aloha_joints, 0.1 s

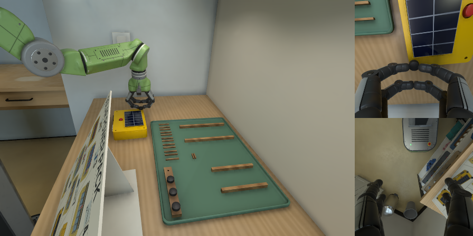R joints -20 -44 89 73 105 165 34, 377 -91 1057, 0 0 -100, 0 100 0, 126, tips 18 -74 147, 18 74 147, -18 74 147, -18 -74 147. L joints 84 6 20 69 138 109 110, 96 653 848, -12 10 -99, -66 -75 0, 15, tips 18 15 130, 18 -16 130, -18 -7 126, -18 7 126. Torso joints 825. Base. Camera 744 175 1237, -58 65 -49, 73 68 5
[1.466, 0.111, 0.344, 1.196, 2.401, 1.902, 1.914, 0.12, 0.018, 0.015, 0.130, 0.018, -0.016, 0.130, -0.018, -0.007, 0.126, -0.018, 0.007, 0.126, -0.342, -0.760, 1.551, 1.273, 1.831, 2.877, 0.602, 1.00, 0.018, -0.074, 0.147, 0.018, 0.074, 0.147, -0.018, 0.074, 0.147, -0.018, -0.074, 0.147, 0.825, 0.000, 0.000, 0.000]

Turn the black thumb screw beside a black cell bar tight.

[1.486, 0.073, 0.371, 1.211, 2.501, 1.828, 1.446, 0.00, 0.018, 0.008, 0.127, 0.018, -0.005, 0.125, -0.018, -0.006, 0.125, -0.018, 0.006, 0.125, -0.342, -0.760, 1.551, 1.273, 1.830, 2.878, 0.602, 1.00, 0.018, -0.074, 0.147, 0.018, 0.074, 0.147, -0.018, 0.074, 0.147, -0.018, -0.074, 0.147, 0.825, 0.000, 0.000, 0.000]
